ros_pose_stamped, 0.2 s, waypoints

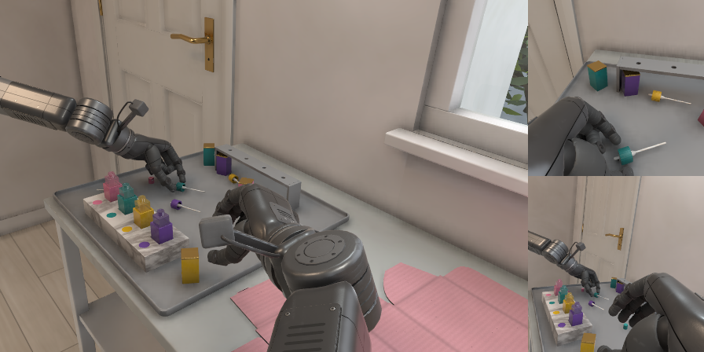R 431 -184 158, -9 71 -70, 66 57 50, 36, tips 15 21 124, 21 72 125, 4 72 125, -12 73 122, -28 75 109. L 603 197 26, 28 -50 -82, -87 -50 2, 16, tips 15 -25 124, 15 -69 125, 6 -43 74, -10 -40 66, -21 -39 59. Base. Camera 149 -551 472, 62 65 -44, 74 -68 5
right_pose: {position: {x: 0.4310, y: -0.1843, z: 0.1582}, orientation: {x: -0.309, y: -0.868, z: -0.347, w: 0.173}}
right_gripper: {position: 0.0365}
right_thumb: {thumb_x: 0.0150, thumb_y: 0.0209, thumb_z: 0.1245}
right_index: {index_x: 0.0210, index_y: 0.0723, index_z: 0.1254}
right_middle: {middle_x: 0.0041, middle_y: 0.0723, middle_z: 0.1254}
right_ring: {ring_x: -0.0124, ring_y: 0.0730, ring_z: 0.1217}
right_little: {little_x: -0.0276, little_y: 0.0748, little_z: 0.1094}
left_pose: {position: {x: 0.6031, y: 0.1970, z: 0.0255}, orientation: {x: 0.827, y: -0.474, z: 0.256, w: 0.157}}
left_gripper: {position: 0.0163}
left_thumb: {thumb_x: 0.0147, thumb_y: -0.0246, thumb_z: 0.1243}
left_index: {index_x: 0.0152, index_y: -0.0685, index_z: 0.1254}
left_middle: {middle_x: 0.0065, middle_y: -0.0433, middle_z: 0.0738}
left_ring: {ring_x: -0.0100, ring_y: -0.0399, ring_z: 0.0658}
left_little: {little_x: -0.0214, little_y: -0.0389, little_z: 0.0593}
base: {forward: 0.0000, left: 0.0000, turn_left: 0.000}

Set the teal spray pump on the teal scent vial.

right_pose: {position: {x: 0.4308, y: -0.1842, z: 0.1584}, orientation: {x: -0.309, y: -0.868, z: -0.347, w: 0.173}}
right_gripper: {position: 0.0366}
right_thumb: {thumb_x: 0.0151, thumb_y: 0.0205, thumb_z: 0.1245}
right_index: {index_x: 0.0209, index_y: 0.0719, index_z: 0.1257}
right_ring: {ring_x: -0.0125, ring_y: 0.0729, ring_z: 0.1218}
right_little: {little_x: -0.0275, little_y: 0.0751, little_z: 0.1094}
left_pose: {position: {x: 0.6061, y: 0.1917, z: 0.0177}, orientation: {x: 0.827, y: -0.474, z: 0.257, w: 0.156}}
left_thumb: {thumb_x: 0.0145, thumb_y: -0.0246, thumb_z: 0.1245}
left_index: {index_x: 0.0149, index_y: -0.0688, index_z: 0.1254}
left_middle: {middle_x: 0.0064, middle_y: -0.0434, middle_z: 0.0734}
left_ring: {ring_x: -0.0101, ring_y: -0.0400, ring_z: 0.0654}
left_little: {little_x: -0.0214, little_y: -0.0390, little_z: 0.0592}
